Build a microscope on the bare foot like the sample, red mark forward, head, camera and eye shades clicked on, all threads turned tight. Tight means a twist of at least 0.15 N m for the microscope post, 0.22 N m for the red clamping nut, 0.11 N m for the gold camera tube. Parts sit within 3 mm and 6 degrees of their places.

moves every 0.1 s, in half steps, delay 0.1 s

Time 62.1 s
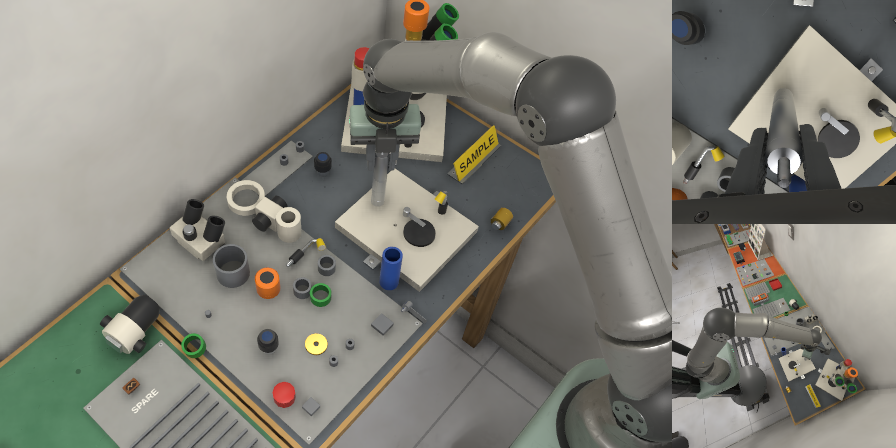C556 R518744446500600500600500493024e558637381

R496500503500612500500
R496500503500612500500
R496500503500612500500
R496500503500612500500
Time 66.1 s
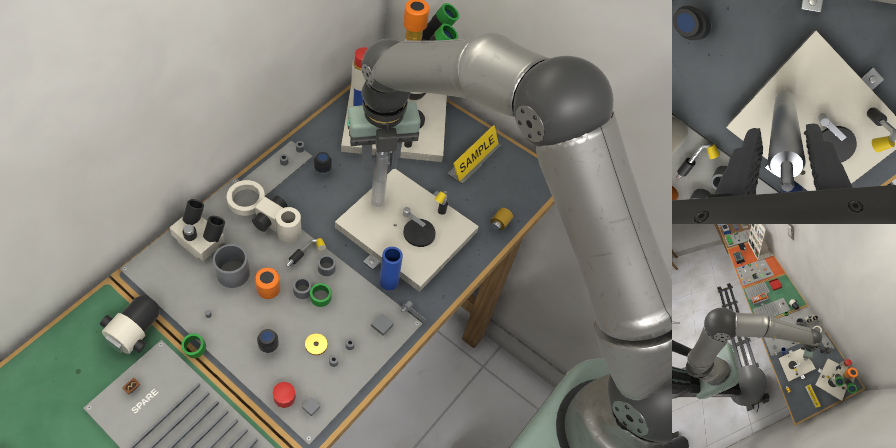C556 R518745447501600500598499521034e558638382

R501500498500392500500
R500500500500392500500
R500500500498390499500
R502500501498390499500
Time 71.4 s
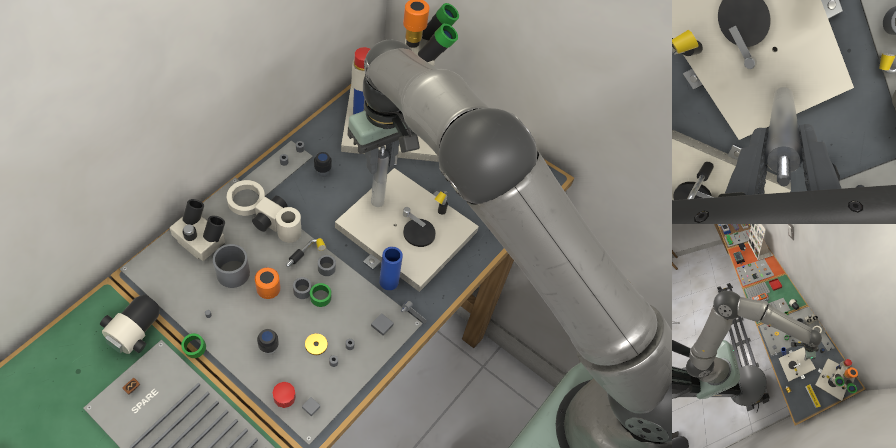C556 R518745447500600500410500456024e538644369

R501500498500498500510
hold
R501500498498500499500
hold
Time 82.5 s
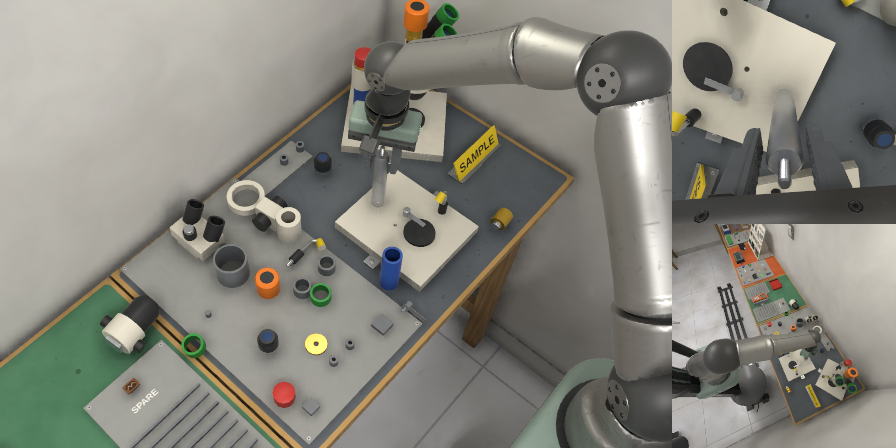C556 R519745447500600500403500524034e578641396

R500500500500500500466
hold
hold
hold
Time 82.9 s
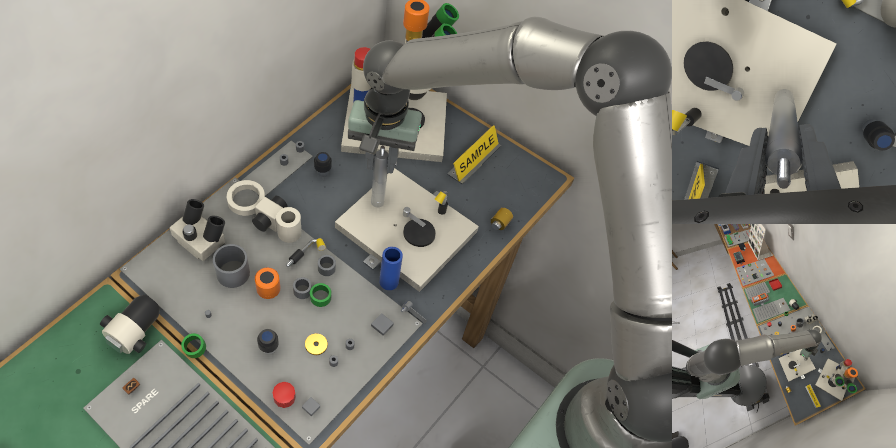C556 R519745447500600500403500524024e578641396

R500500500500502500500
R500502500502522501500
R500502500502546501500
R499502502500574500500
R499502502500596500500
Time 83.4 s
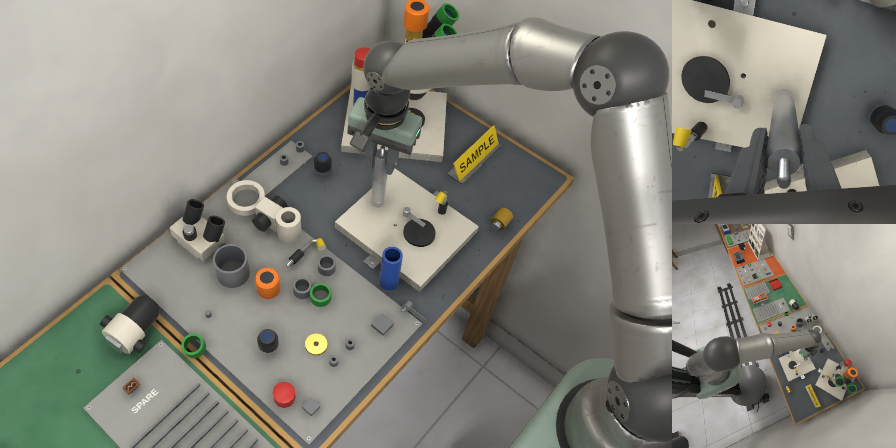C556 R518745447500600500412500547024e577641395

R500502500502606501500
R500502500502608501500
R499502502500608500500
R499502502500608500500
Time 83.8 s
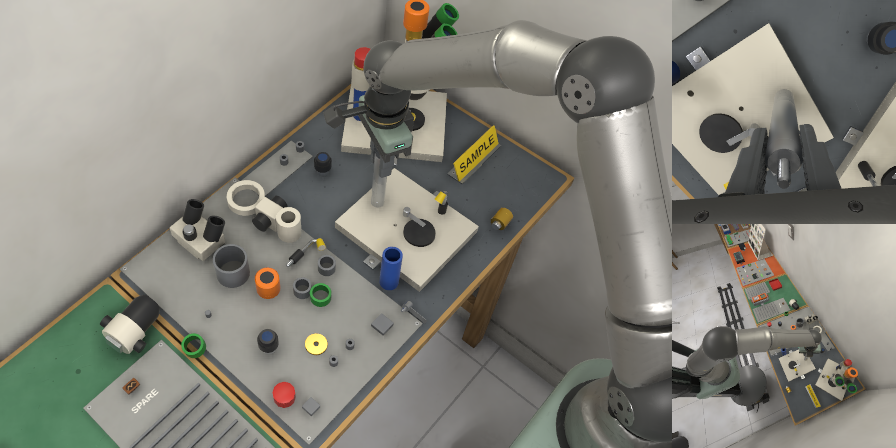C556 R518745447500600500472500596024e572639391

R500502500501608498500
R500502500501608498500
R500502500501608498500
R500502500501608498500
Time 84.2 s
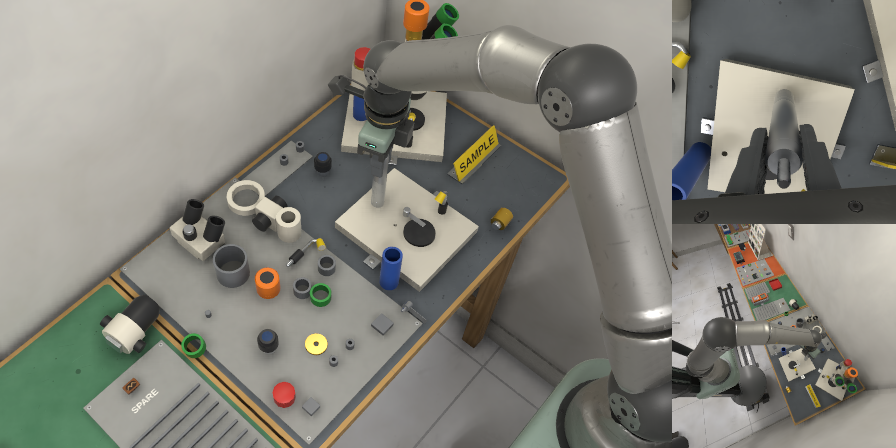C556 R518745447500600500551500586024e565638387

R500502500501608498500
R500502500501608498500
R500502500501608498500
R500502500500608500500
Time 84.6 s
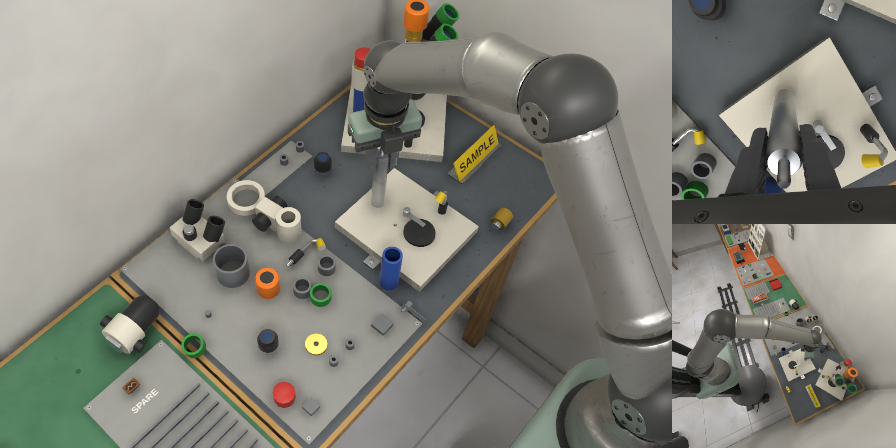C556 R518745447500600500598500521024e560637383

R500502500498608499500e478504486
R500502500498608499500
R500502500498608499500
R500502500498608499500
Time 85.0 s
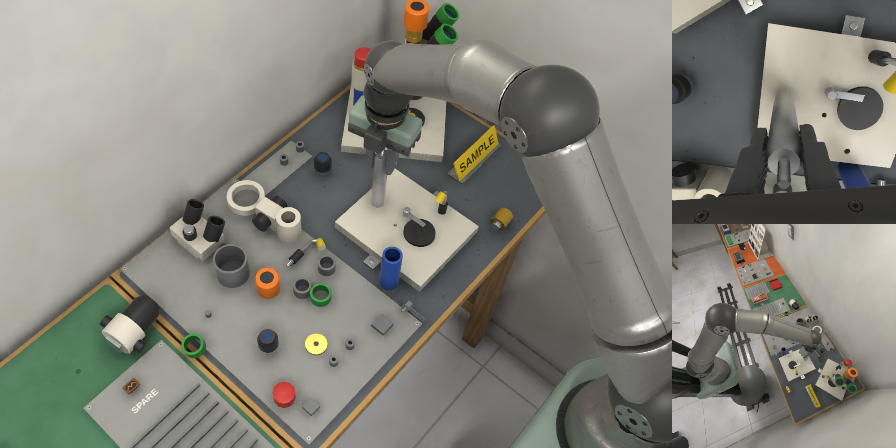C556 R519745447500600500582500443024e554638379

R500502500498608499500
R500502500498608499500
R500502500500608500500
R500502500500610500500
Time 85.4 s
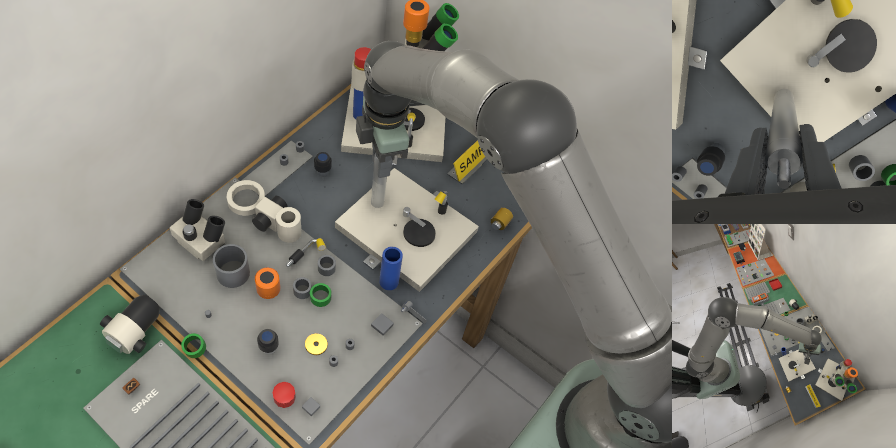C556 R519745447500600500514500401024e548639375

R499502502498610499500
R499502502500608500500
R499502502500606500500
R499502502500604500500
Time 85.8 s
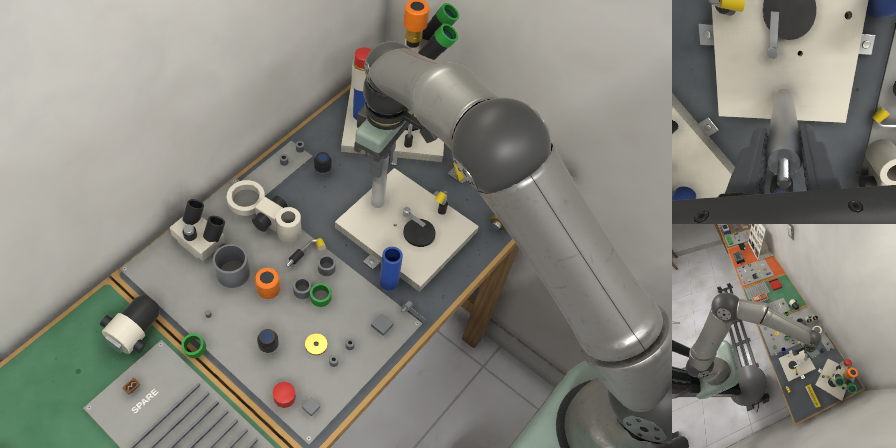C556 R519745447500600500437500423024e541642371

R499500502500572500500
R499500502500528500500
hold
hold
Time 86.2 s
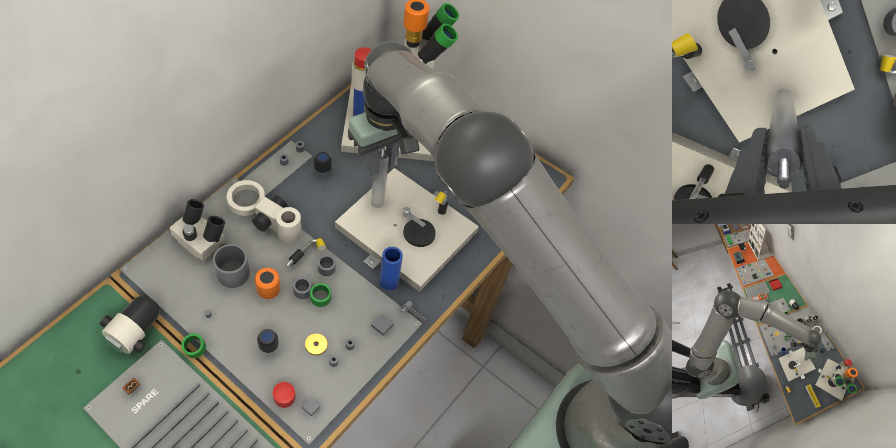C556 R519745447500600500410500456024e537644369

R499500502500500500510
hold
hold
hold
R500502500500490500500
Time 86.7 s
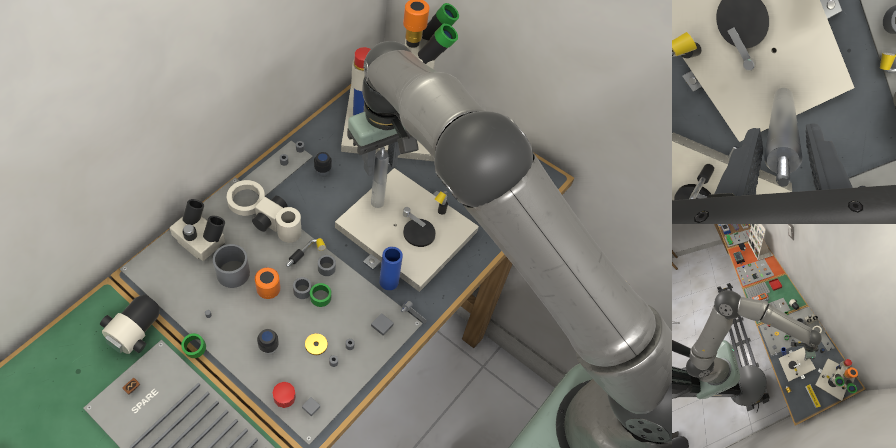C556 R518745447500600500410500456034e537644369

R500502500500466500500
R501500498500440500500
R501498498500414500500
R500498500500398500500
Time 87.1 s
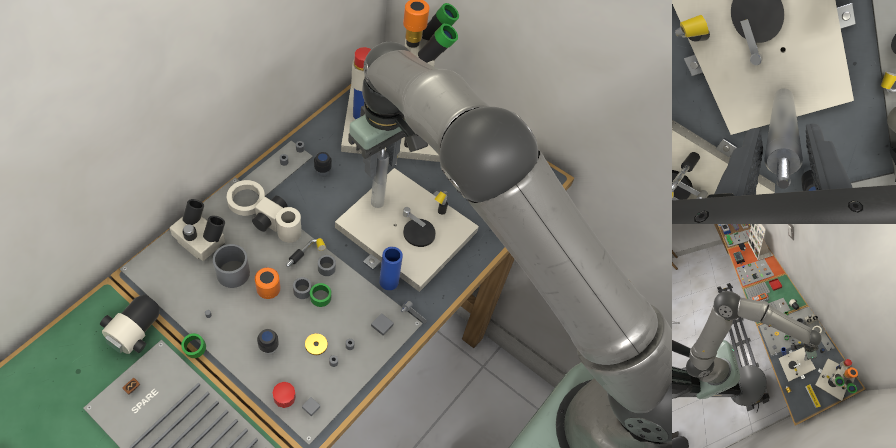C556 R518746447500600500424500436034e539643370

R500500500500392500500
R500500500500392500500
R500500500498392499500
R500500500498392499500
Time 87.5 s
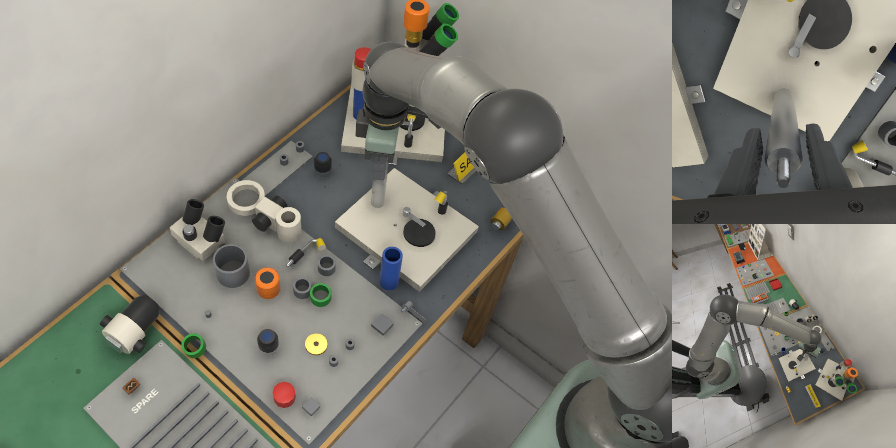C556 R518745447500600500493500400034e545640374

R500500500499392502500
R500500500499392502500
R500500500500392500500
R500500500500394500500
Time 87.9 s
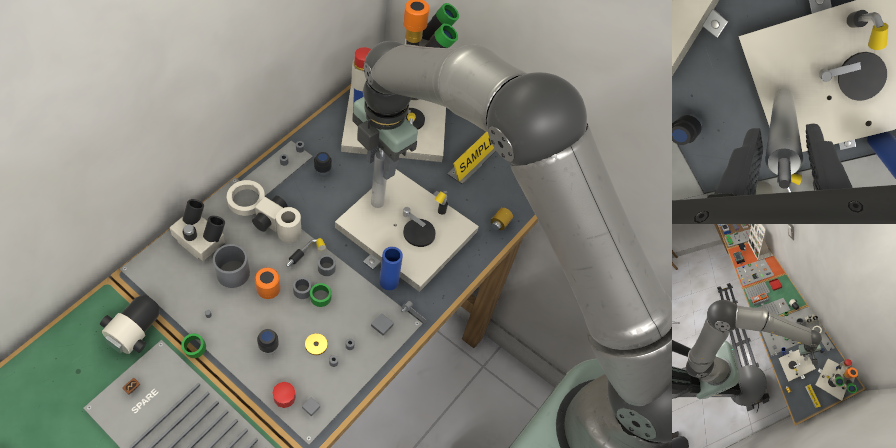C556 R518746447500600500568500427034e551639378

R500500500500392500500
R500500500500392500500
R500500500500392500500
R502500501500392500500
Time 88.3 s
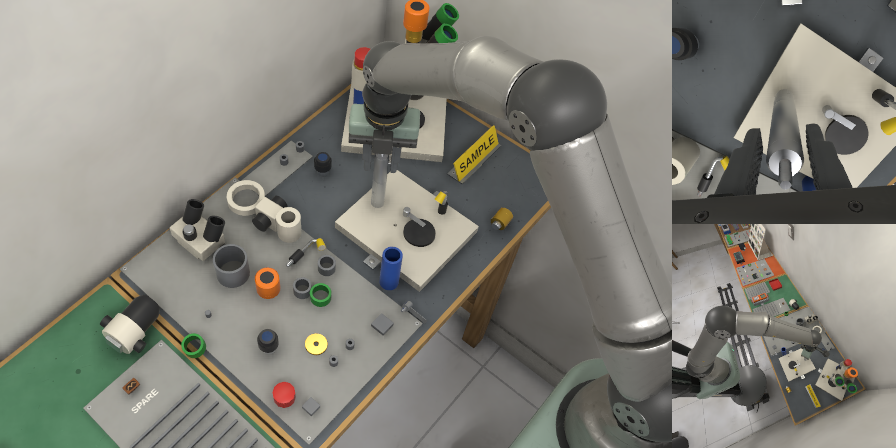C556 R518745447500600500600500500034e557638381

R500500500500392500500
R500500500500392500500
R500500500500392500500e530502524
R500502500498394499500
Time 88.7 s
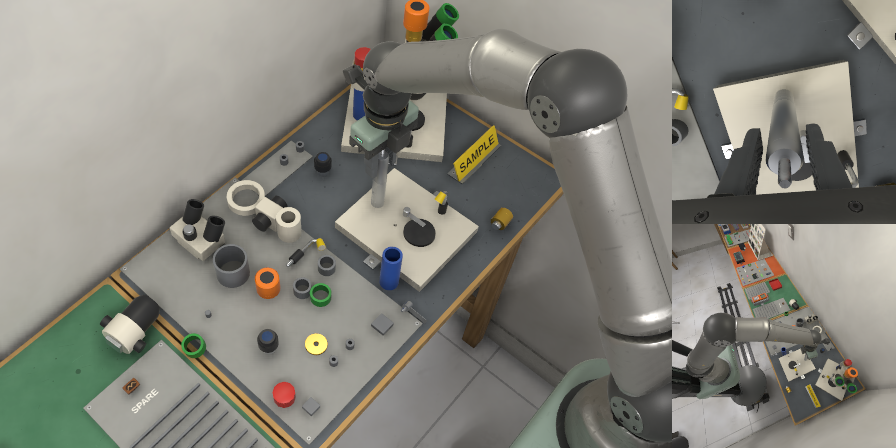C556 R518745447500600500568500574034e563637385

R500500500500394500500
R500500500500392500500
R500500500500392500500
R500500500500392500500
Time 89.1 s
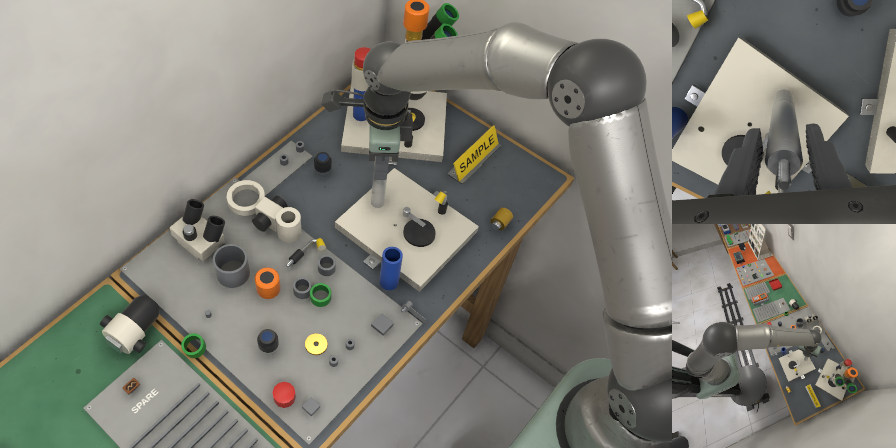C556 R518745447500600500492500600034e569638390

R500500500500392500500
R500500500500392500500
R500502500500392500500
R500500500500410500500
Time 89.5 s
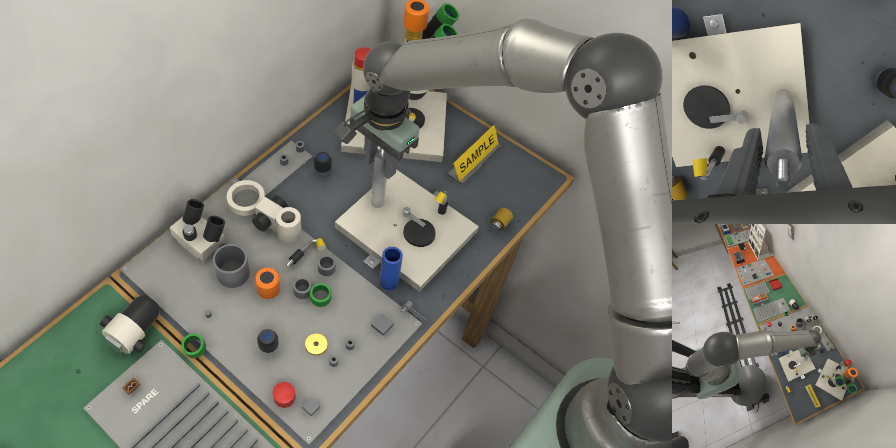C556 R518745447500600500422500562034e575640394

R500500500500452500500
R500500500500486500500
hold
hold
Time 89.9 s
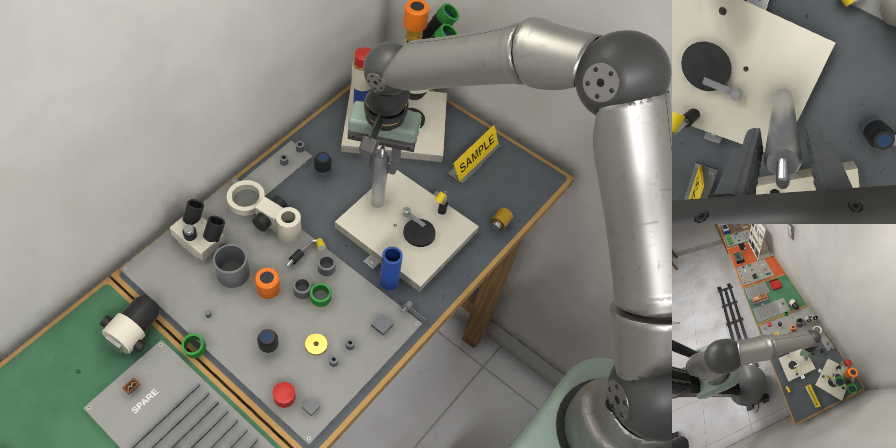C556 R518745447500600501403500525034e578641396

R500500500500500500483
hold
hold
hold
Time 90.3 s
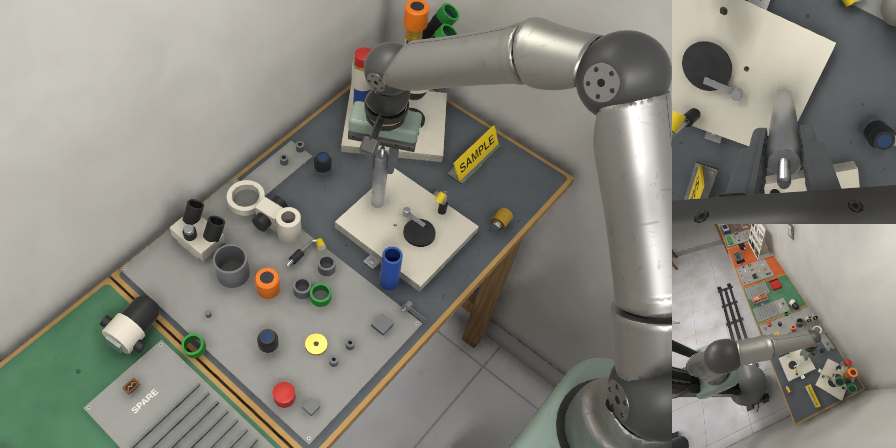C556 R518745447500600501403500524024e578641396

R500500500500510500500
R500500500500534500504
R500500500500560500500
R500500500500586500500
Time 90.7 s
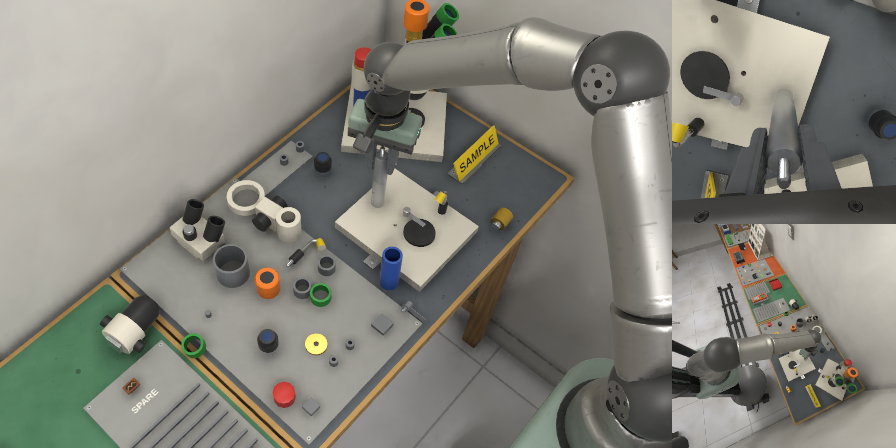C556 R519746447500600501409500541024e577641396

R500500500500602500500
R500500500500608500500
R500500500500610500500
R500500500500610500500
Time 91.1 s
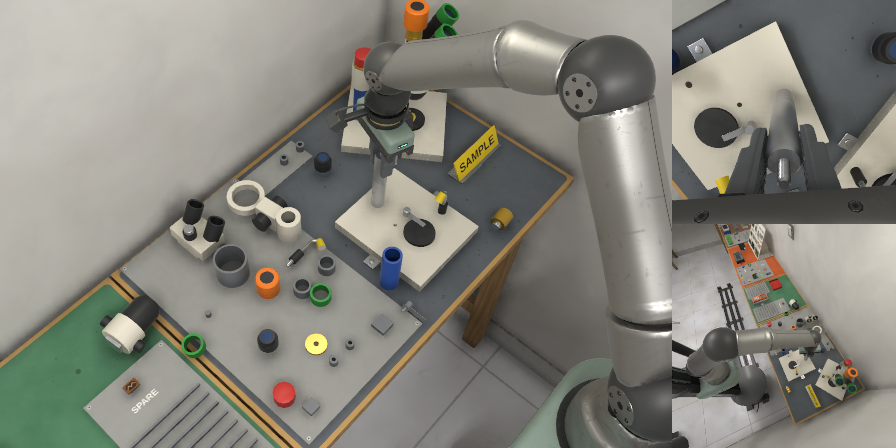C556 R519746447500600500463500593024e572639392

R500500500500610500500
R500500500500610500500
R500500500500610500500
R500500500500610500500
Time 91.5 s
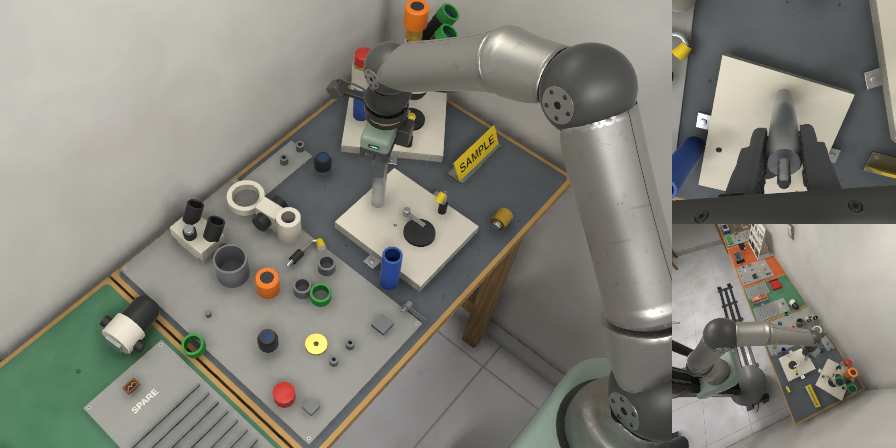C556 R519746447500600500544500590024e566638387

R500500500500610500500
R500500500500608500500
R500500500500608500500
R500500500500610500500e478502486
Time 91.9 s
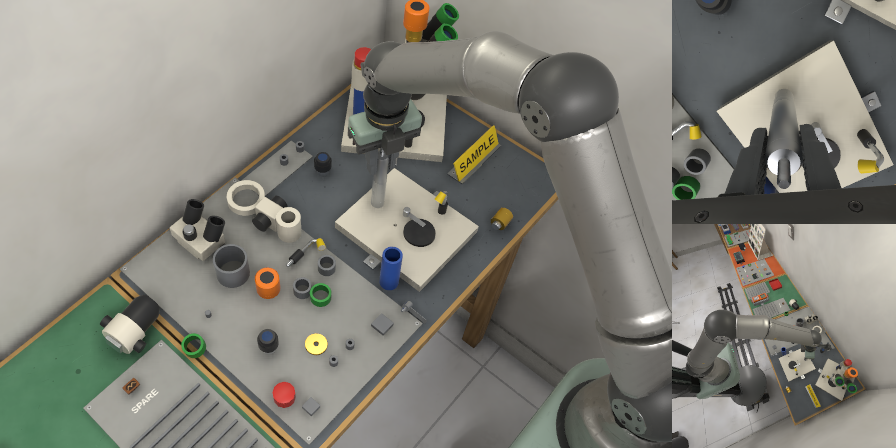C556 R519746447500600500596500528024e560637383

R500500500500610500500
R500500500500610500500
R500500500500610500500
R500500500500610500500
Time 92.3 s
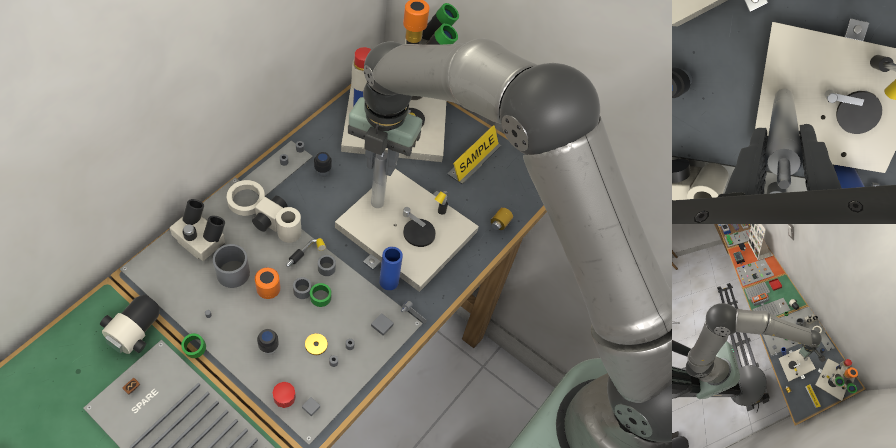C556 R518746447500600500585500447024e554638380

R500500500500608500500
R500500500500608500500
R500500500500610500500
R500500500498610499500
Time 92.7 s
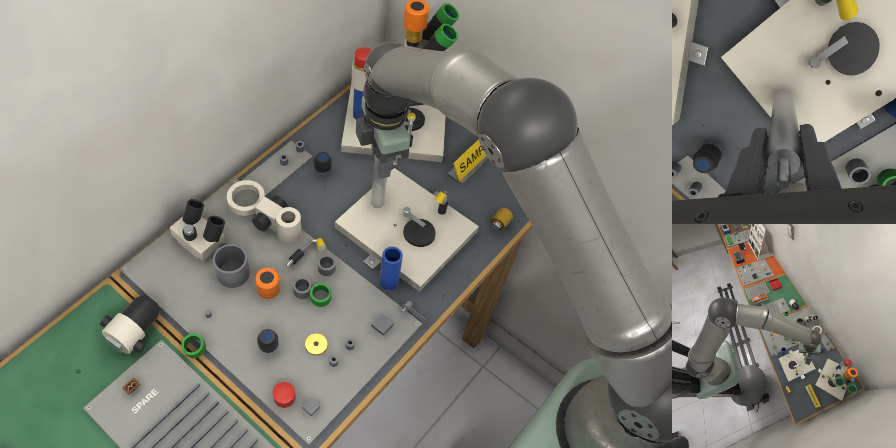C556 R518746447499600500518500402024e548639376

R500500500498610499500
R500500500500610500500
R500500500500604500500
R502500501498586499500
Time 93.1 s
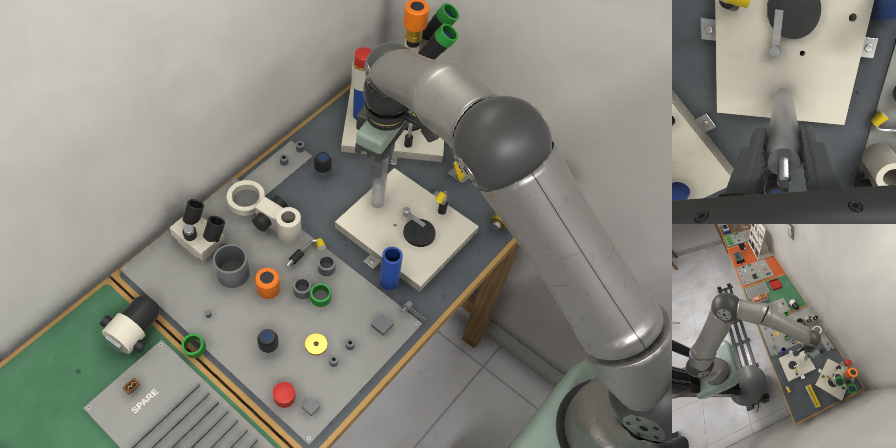C556 R518746447499600501441500420025e542642372

R500500500498564499500
R500500500498544499500
R500500500500530500500
hold
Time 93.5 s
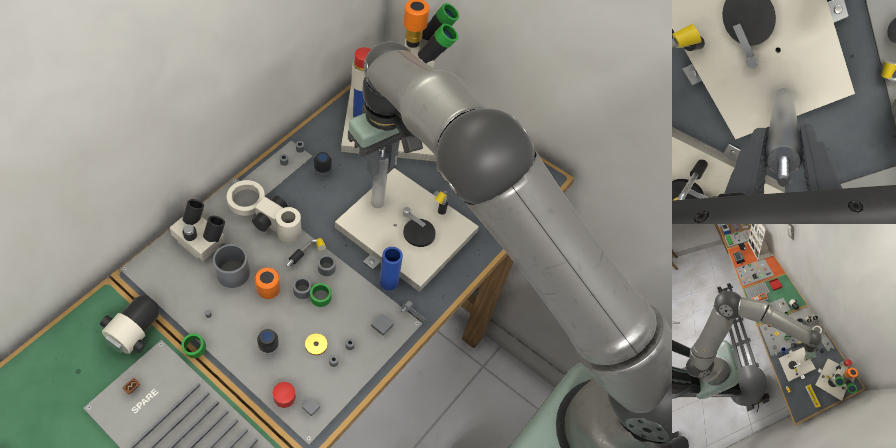C556 R518746447500600500412500452025e537644369

R501500498500504500500
hold
hold
R500500500500500500510
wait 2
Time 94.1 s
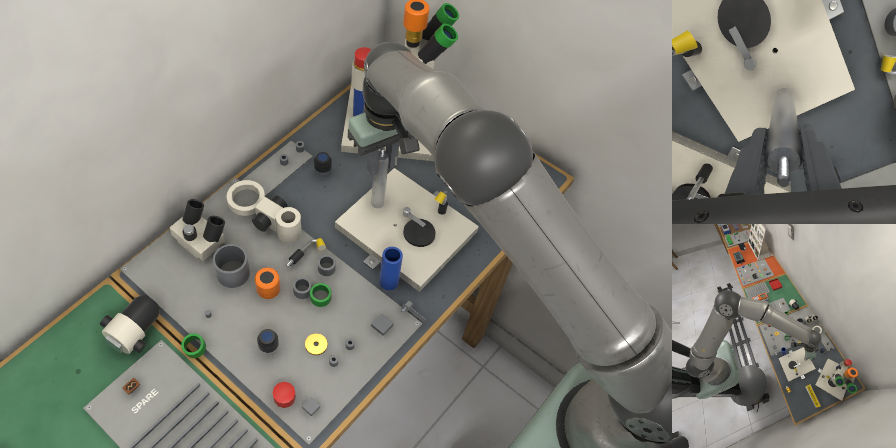C556 R518746447500600500411500455035e537644369

hold
R500500500500494500500
R500500500500474500500
R502500501500450500500
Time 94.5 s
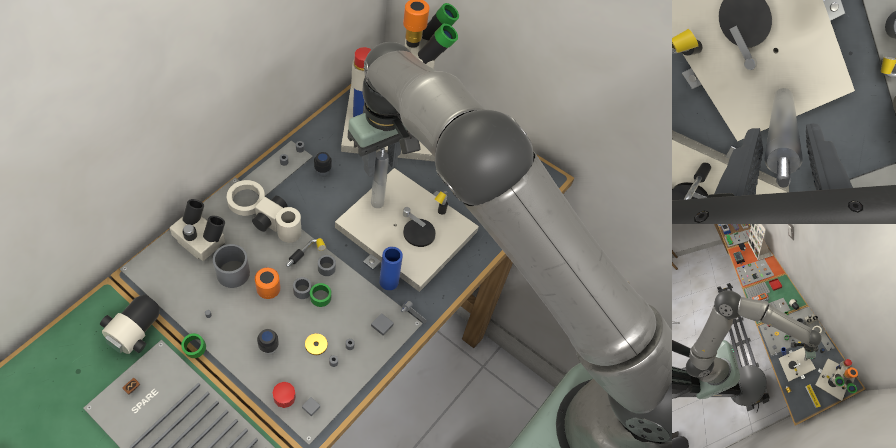C556 R518746447500600500413500451034e537644369

R500500500500426500500
R500500500500412500500
R500500500500408500500
R500500500500424500500
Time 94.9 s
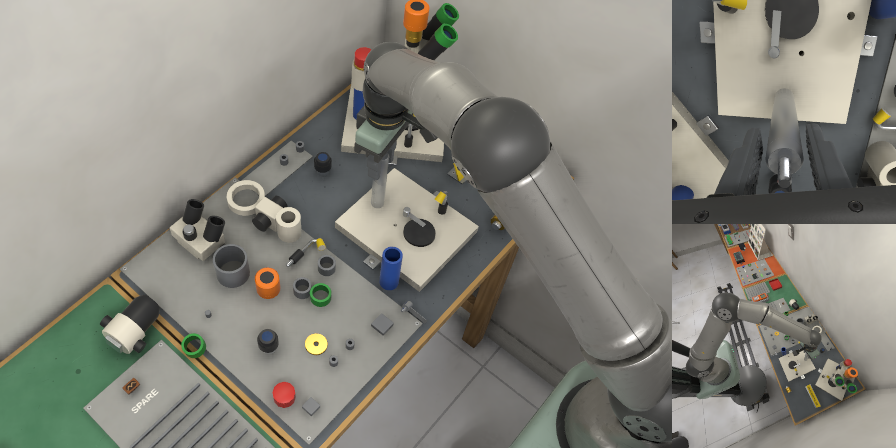C556 R518746447500600500454500411034e541642372

R500500500500460500500
R501500498498488499500
hold
R500500500
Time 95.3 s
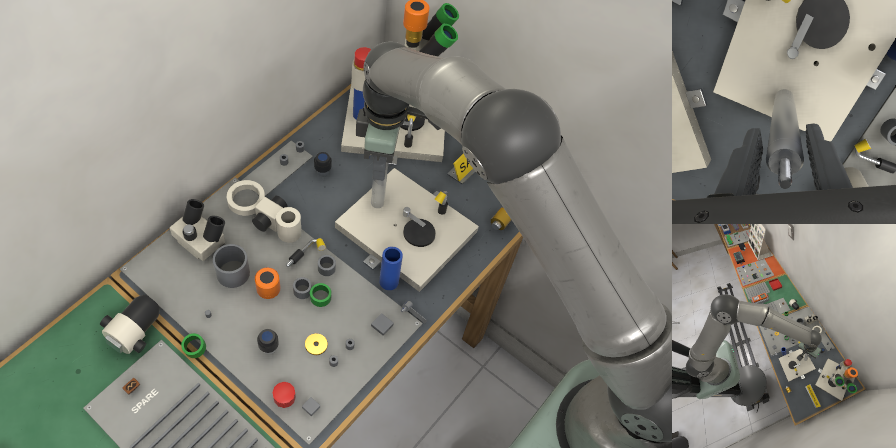C556 R519746447500600500479500402034e544641373

R500500500500500500483
hold
hold
hold
R499500502500510500500
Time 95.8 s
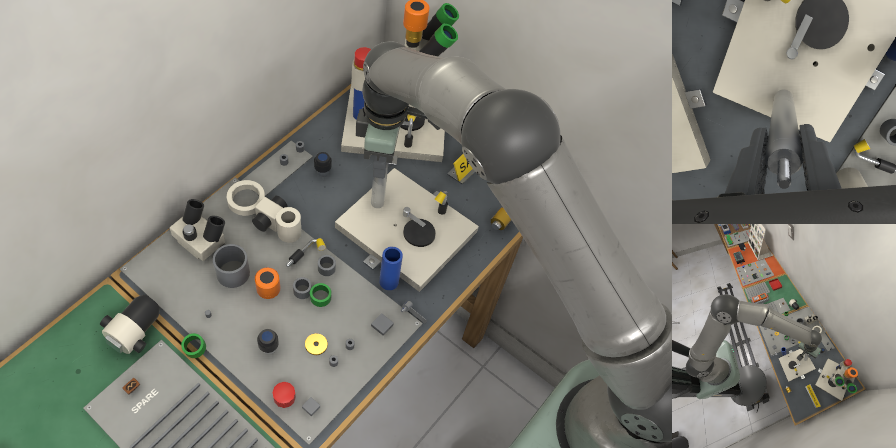C556 R519746447500600500479500402024e544641373

R499500502500530500504
R500500500500554500500
R500500500499578502500
R500500500500586500500
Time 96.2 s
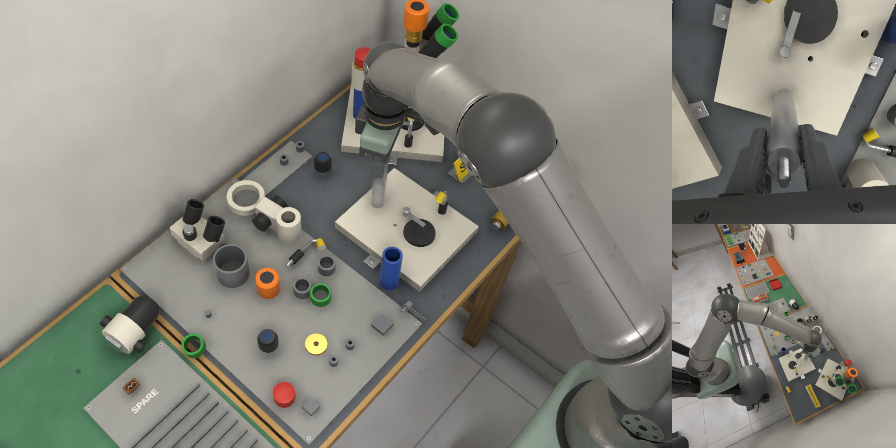C556 R518746447500600500459500409025e542641372

R500500500500578500500
R500500500500564500500
R500500500500544500500
R500500500500528500500
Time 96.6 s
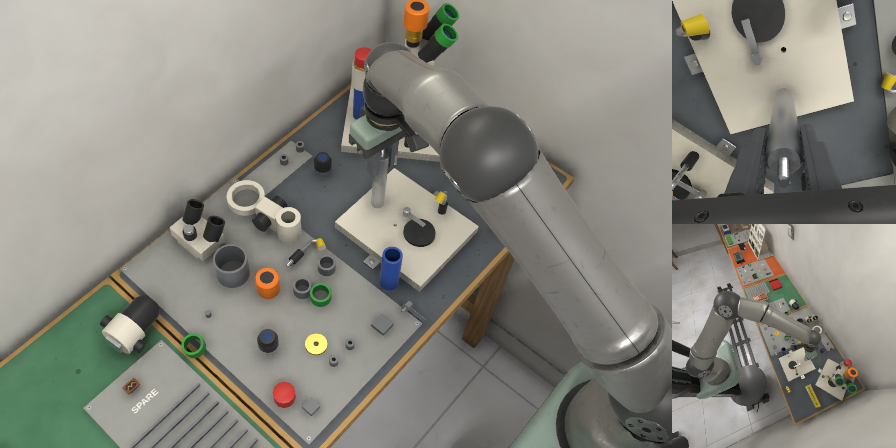C556 R518746447500600501417500444025e538644369

R500500500500514500500
hold
hold
R500500500500500500510
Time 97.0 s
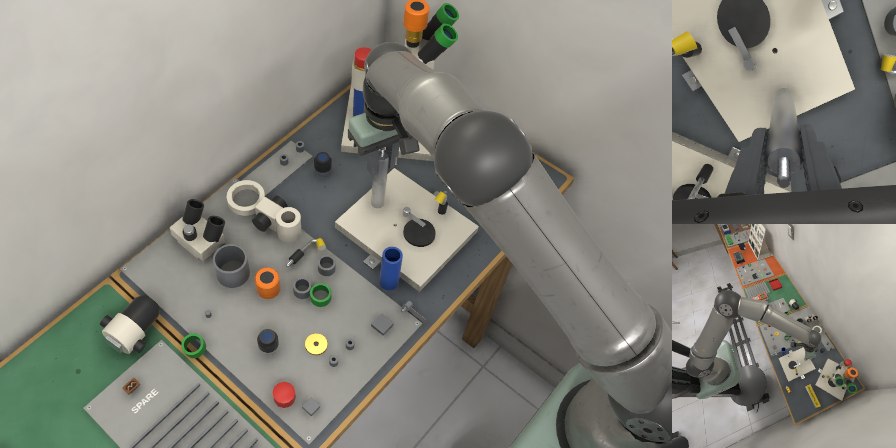C556 R518746447500600500410500455024e537644369

hold
hold
hold
R500500500500492500500
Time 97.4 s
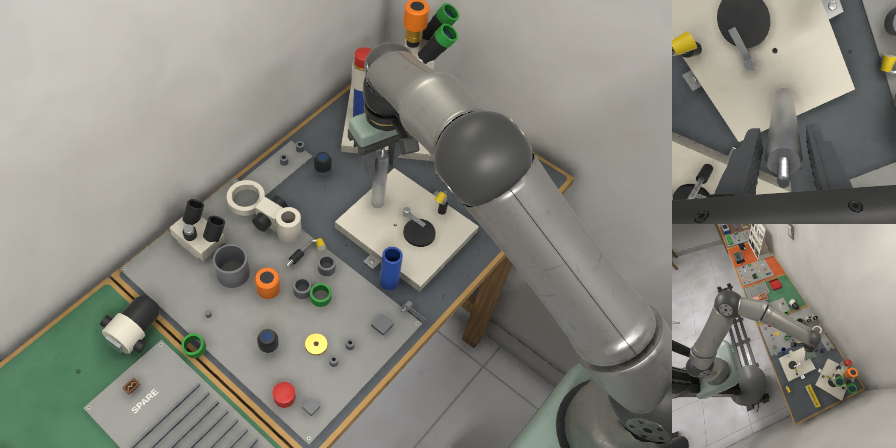C556 R518746447500600500411500455034e537644369

R500500500500474500500
R500500500500450500500
R500500500498426499500
R500500500498412499500
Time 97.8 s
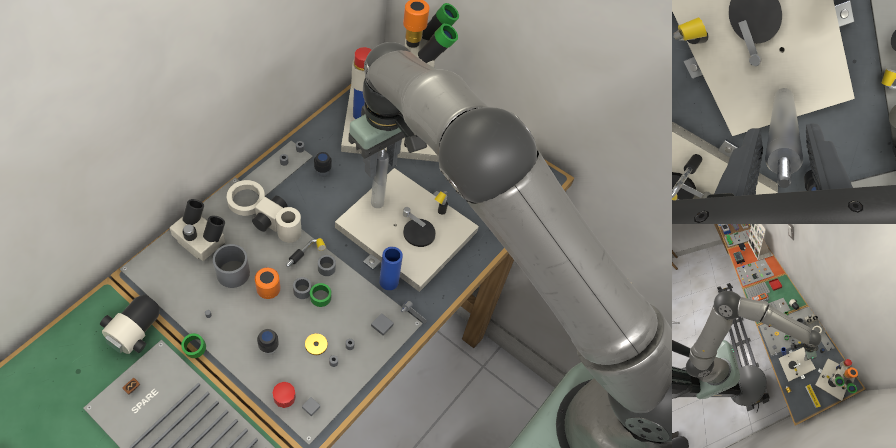C556 R518746447500600500421500438034e538643370

R500500500500408500500
R501500498499424502500
R500500500499460502500
R500500500500488500500
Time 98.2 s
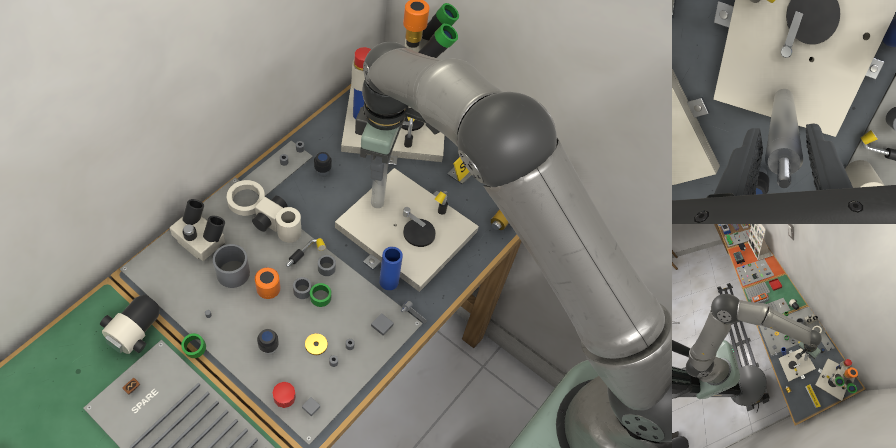C556 R518746447500600500474500404034e543641373

hold
hold
R500500500500500500465
hold
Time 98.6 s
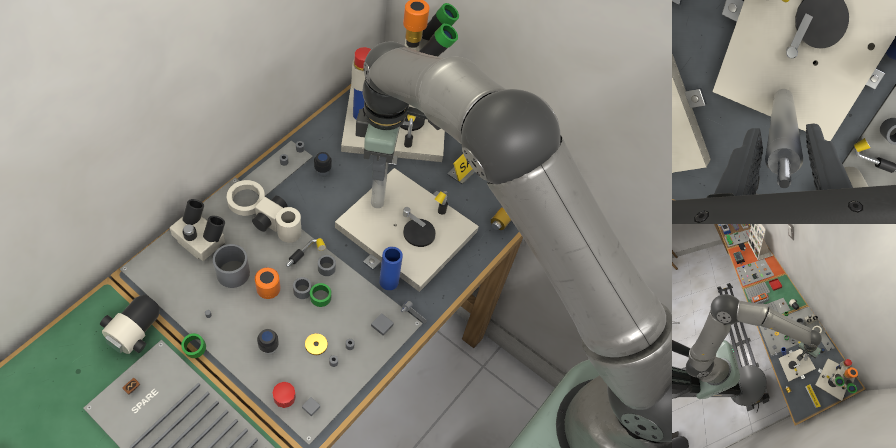C556 R518746447500600500479500402034e544641373

hold
hold
R500500500500510500500
R500500500500530500500
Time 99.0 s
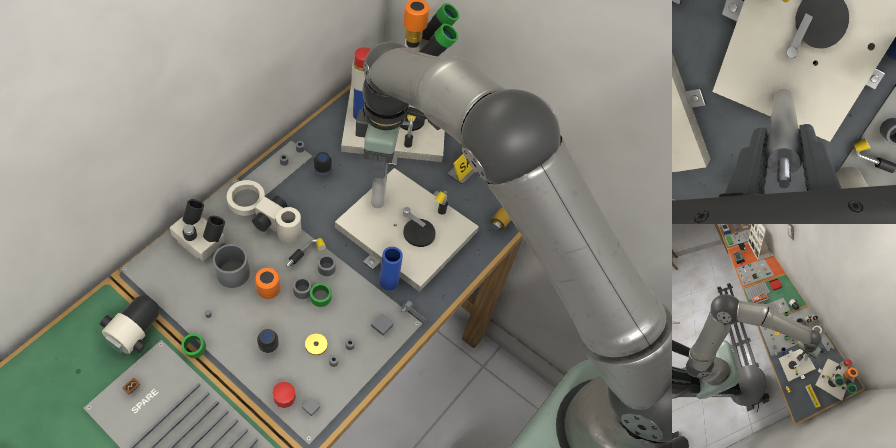C556 R518746447500600500479500402024e544641373

R502500501500552500500
R502500501500578500500
R500500500500588500500
R500500500500580500500
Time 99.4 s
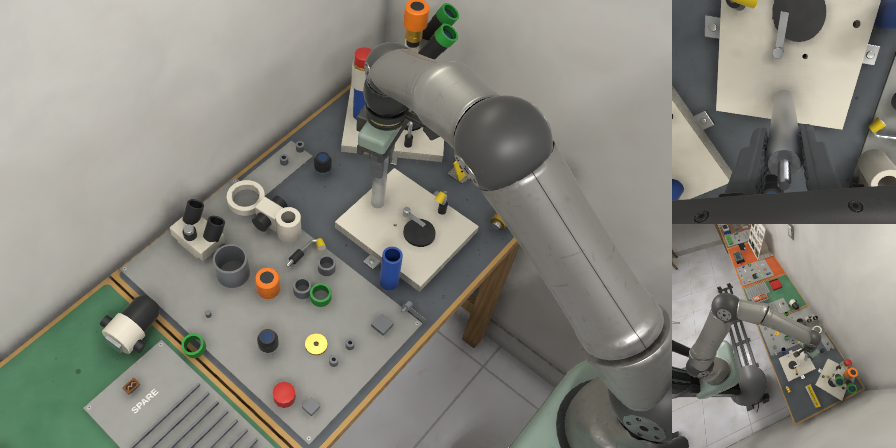C556 R519746447500600500446500416025e541642371

R500500500500566500500
R500500500500546500500
R500500500500530500500
R500500500500516500500
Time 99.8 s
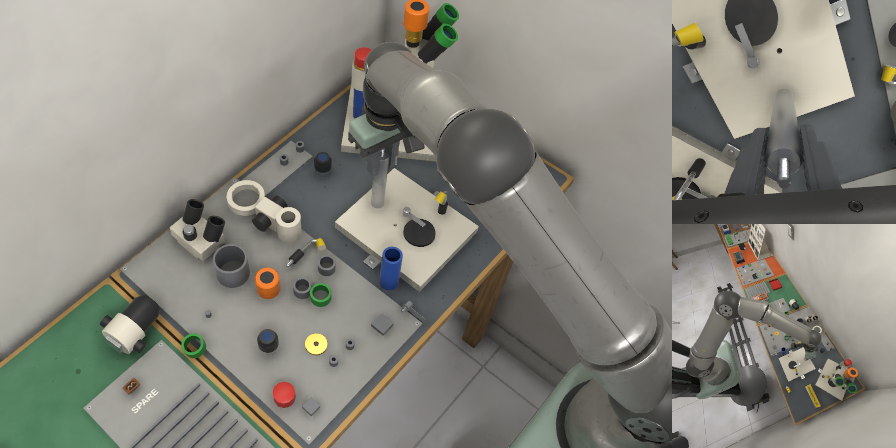C556 R518746447500600500413500450025e537644369

hold
hold
R500500500500500500515
hold
